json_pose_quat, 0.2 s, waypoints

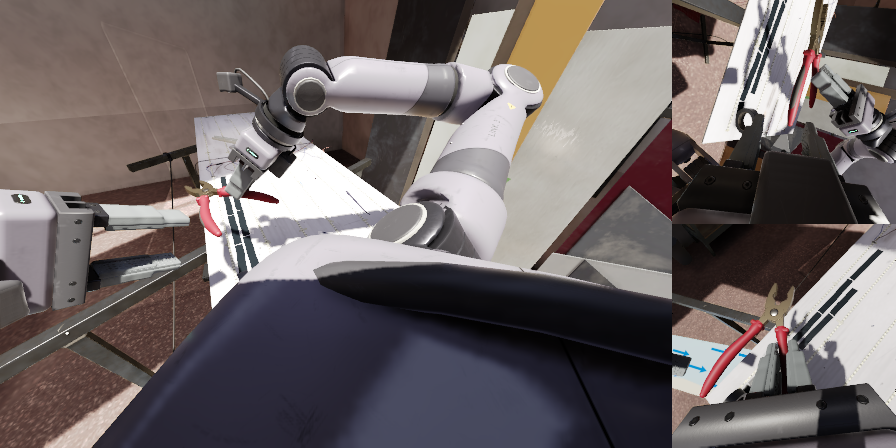R 352 -369 1126, 65 8 -76, 11 -99 -1, 13. L 343 -221 1128, -26 -83 -50, -23 -45 86, 50. Camera 84 -83 1312, 24 -76 -60, -95 -30 0
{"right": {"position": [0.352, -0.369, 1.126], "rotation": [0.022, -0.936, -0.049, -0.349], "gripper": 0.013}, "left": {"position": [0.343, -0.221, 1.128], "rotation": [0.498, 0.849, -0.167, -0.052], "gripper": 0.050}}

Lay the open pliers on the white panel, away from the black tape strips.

{"right": {"position": [0.336, -0.416, 1.125], "rotation": [0.003, -0.937, 0.004, -0.349], "gripper": 0.000}, "left": {"position": [0.354, -0.187, 1.155], "rotation": [0.498, 0.849, -0.168, -0.053]}}
